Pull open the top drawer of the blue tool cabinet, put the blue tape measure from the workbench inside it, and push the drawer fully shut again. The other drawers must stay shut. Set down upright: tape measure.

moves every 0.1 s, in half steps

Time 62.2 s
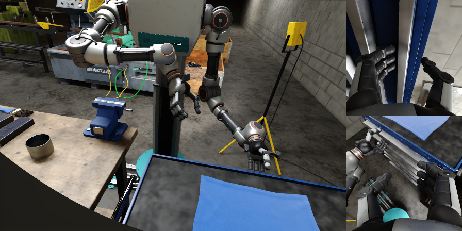C533 R522596409543565437417500444057t500462645i523537647m500537647r477537647e414551441 L591632370482513402498401487058t500547645i523471646m500471646r477471646e559612498

L516486580514502498500t500484499
L513486569514500498500
L509490549510500498500
L507494530506502499500t500497500
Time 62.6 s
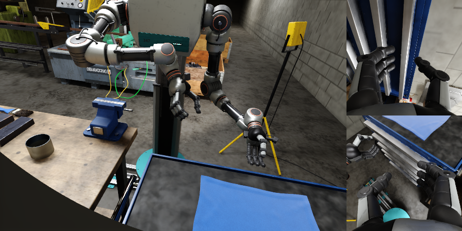C533 R522596410543565437417500444057t500462645i523537647m500537647r477537647e414551441 L594629385483523404496403477044t500532645i523471646m500471646r477471646e564611514

hold
L501500502
hold
hold
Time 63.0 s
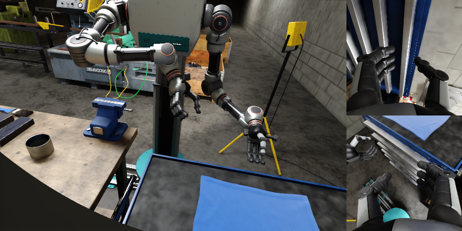C533 R522596410543565437417500444057t500462645i523537647m500537647r477537647e414551441 L594629387482524405496403476042t500531645i523471646m500471646r477471646e566611515

hold
hold
hold
hold
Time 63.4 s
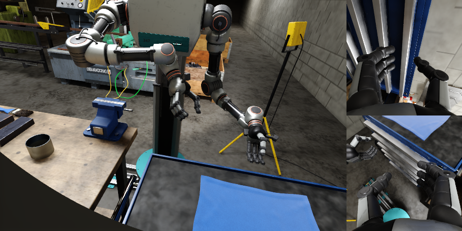C533 R522596410543565437417500444057t500462645i523537647m500537647r477537647e414551441 L594629387482524405496403476042t500531645i523471646m500471646r477471646e566611515

hold
